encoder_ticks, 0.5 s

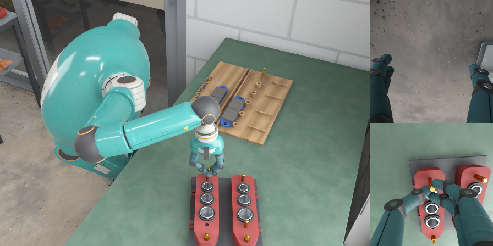R joints 122 135 -74 111 112 -101 15, 325 -527 947, 7 2 -100, 99 -15 6, 0, tips 0 -9 145, 12 9 147, -12 1 144. L joints 11 38 -45 66 -164 27 -46, 85 354 217, 0 0 -100, 0 -100 0, 126, tips 0 75 145, 12 -74 147, -12 -74 147. Torso joints 308. Base. Camera 191 -1252 1812, 7 73 -68, 100 -10 0
3441,3589,1203,3307,3317,901,2221,0,0,-9,145,12,9,147,-12,1,144,2173,2476,1535,2802,180,2350,1525,126,0,75,145,12,-74,147,-12,-74,147,308,0,0,2048

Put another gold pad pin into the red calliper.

3434,3597,1183,3321,3312,928,2219,0,0,-1,142,12,-5,141,-12,1,144,2173,2476,1535,2802,180,2350,1525,126,0,75,145,12,-74,147,-12,-74,147,308,0,0,2048
